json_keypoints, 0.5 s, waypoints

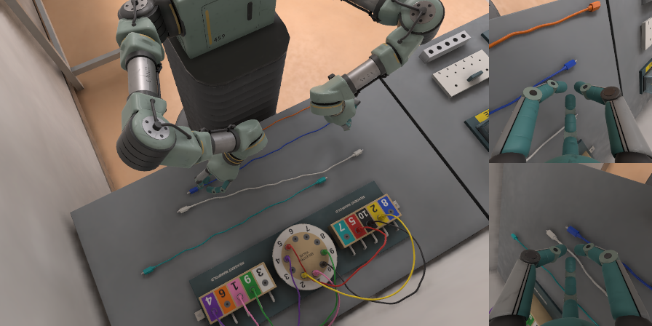R 400 -251 877, -1 -58 -81, 9 81 -58, 15, tips 0 -16 147, 13 8 147, -13 7 147. L 409 238 884, 0 55 -84, -11 83 55, 15, tips 0 16 147, 13 -7 146, -13 -8 147. Base. Camera 716 -299 1868, -30 17 -94, 48 88 0
{"right": {"points": [401.4, -181.4, 975.0, 398.6, -265.2, 887.4, 401.6, -237.3, 867.4], "thumb": [0.0, -15.7, 146.7], "index": [13.3, 7.9, 146.7], "middle": [-12.7, 7.3, 146.7]}, "left": {"points": [408.5, 171.8, 984.5, 406.9, 252.2, 893.7, 410.7, 223.5, 874.9], "thumb": [0.0, 15.5, 146.6], "index": [13.1, -7.3, 146.4], "middle": [-13.2, -7.9, 146.6]}, "base": [0.0, 0.0, 0.000]}

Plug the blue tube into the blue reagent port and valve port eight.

{"right": {"points": [382.5, -176.1, 949.3, 380.4, -263.4, 865.2, 380.8, -236.0, 844.0], "thumb": [0.0, -16.4, 146.1], "index": [13.7, 7.7, 146.1], "middle": [-12.8, 7.5, 146.5]}, "left": {"points": [389.4, 171.6, 951.3, 388.1, 259.3, 867.6, 388.4, 232.1, 846.3], "thumb": [0.0, 15.4, 146.6], "index": [13.3, -7.5, 146.6], "middle": [-14.1, -7.6, 146.8]}}
